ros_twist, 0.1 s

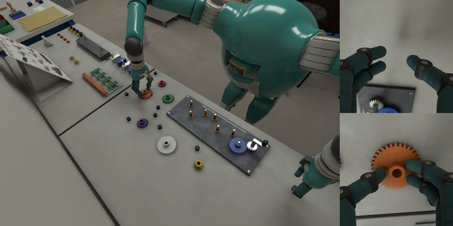R 505 -276 27, 5 0 -100, 99 12 5, 26, tips 0 -22 145, 12 21 146, -12 21 146. L 401 413 72, -6 0 -100, 99 11 -6, 27, tips 0 23 146, 12 -21 147, -12 -22 147. Base. Camera 747 326 639, -32 -52 -79, -77 62 -10

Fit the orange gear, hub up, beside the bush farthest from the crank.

right_twist: {linear: {x: 0.000, y: 0.000, z: 0.000}, angular: {x: 0.00, y: 0.00, z: 0.00}}
right_gripper: {position: 0.019}
right_thumb: {thumb_x: 0.000, thumb_y: 0.026, thumb_z: 0.000}
right_index: {index_x: 0.000, index_y: -0.026, index_z: 0.000}
right_middle: {middle_x: 0.000, middle_y: -0.021, middle_z: 0.000}
left_twist: {linear: {x: 0.000, y: 0.000, z: 0.000}, angular: {x: 0.00, y: 0.00, z: 0.00}}
left_gripper: {position: 0.028}
left_thumb: {thumb_x: 0.000, thumb_y: 0.000, thumb_z: 0.000}
left_index: {index_x: 0.000, index_y: 0.000, index_z: 0.000}
left_middle: {middle_x: 0.000, middle_y: 0.000, middle_z: 0.000}
cmd_vel: {linear: {x: 0.000, y: 0.000}, angular: {z: 0.00}}
